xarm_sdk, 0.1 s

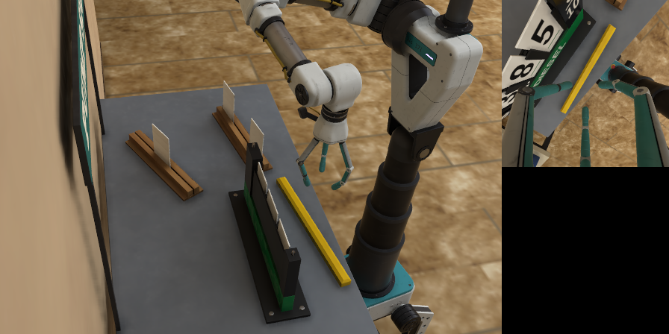R 328 66 191, 0 0 -100, -100 3 0, 62, tips 0 -37 200, 32 19 199, -32 19 199. Base. Camera 956 919 1174, -33 -66 -68, -91 40 5
arm.set_servo_cartesian([327.7, 65.7, 191.5, -179.9, -0.2, -91.8])
arm.set_gripper_position(301)
arm.move_thumb(0.0, -37.3, 199.7)
arm.move_index(32.3, 18.6, 199.4)
arm.move_middle(-32.5, 18.9, 199.4)
base.move(0.0, 0.0, 0.0)

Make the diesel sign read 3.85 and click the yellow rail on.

arm.set_servo_cartesian([323.5, 67.0, 126.6, -180.1, 0.1, -91.8])
arm.set_gripper_position(303)
arm.move_thumb(0.0, -37.4, 199.7)
arm.move_index(32.7, 18.2, 199.3)
arm.move_middle(-32.8, 19.2, 199.3)
base.move(0.0, -0.1, 0.0)
